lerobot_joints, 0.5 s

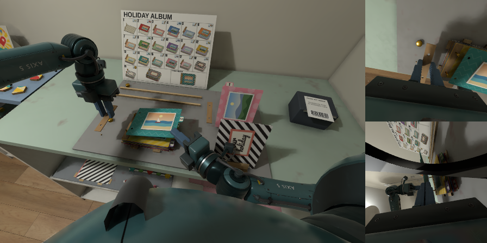R joints 7 44 -59 136 -46 -46 157, 389 -69 89, 90 42 -11, -6 -13 -99, 1. L joints 92 25 -99 76 -84 87 25, 532 134 85, -7 3 -100, -42 -91 0, 20. Torso joints 345. Base. Head -14 49. Camera 105 -19 470, 64 -16 -75, -25 -97 0
{"right_j1.pos": 6.5, "right_j2.pos": 44.4, "right_j3.pos": -58.5, "right_j4.pos": 135.7, "right_j5.pos": -45.7, "right_j6.pos": -46.4, "right_j7.pos": 157.2, "right_grip.pos": 1, "left_j1.pos": 92.4, "left_j2.pos": 25.1, "left_j3.pos": -99.0, "left_j4.pos": 75.5, "left_j5.pos": -84.0, "left_j6.pos": 86.7, "left_j7.pos": 24.8, "left_grip.pos": 18, "t1.pos": 344.7, "forward.pos": 0.0, "left.pos": 0.0, "turn_left.pos": 0.0, "pan.pos": -14.2, "tilt.pos": 48.6}

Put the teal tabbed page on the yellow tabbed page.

{"right_j1.pos": 8.5, "right_j2.pos": 40.4, "right_j3.pos": -59.5, "right_j4.pos": 133.4, "right_j5.pos": -44.1, "right_j6.pos": -46.6, "right_j7.pos": 154.4, "right_grip.pos": 0, "left_j1.pos": 92.5, "left_j2.pos": 25.1, "left_j3.pos": -99.0, "left_j4.pos": 75.6, "left_j5.pos": -84.0, "left_j6.pos": 86.7, "left_j7.pos": 24.9, "left_grip.pos": 0, "t1.pos": 344.7, "forward.pos": -0.1, "left.pos": 0.1, "turn_left.pos": 0.0, "pan.pos": -14.1, "tilt.pos": 48.5}
